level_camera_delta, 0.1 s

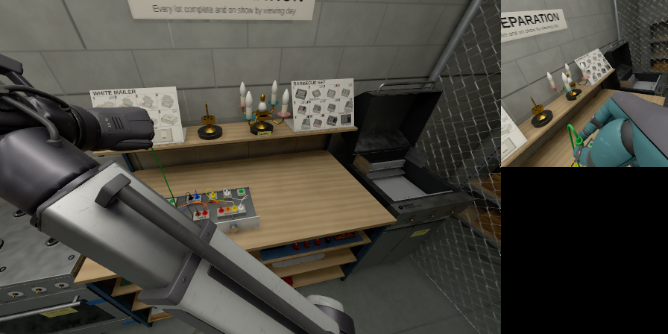R -256 180 360, -43 60 67, 84 0 54, 0, tips 12 40 123, 17 60 122, 7 33 71, -8 29 64, -17 31 57. Base. Camera 825, 0 61 79, 100 0 0

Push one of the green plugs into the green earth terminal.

R498497497501500501500t504514495i500494499m500499499r500500499l501500500 B500500500
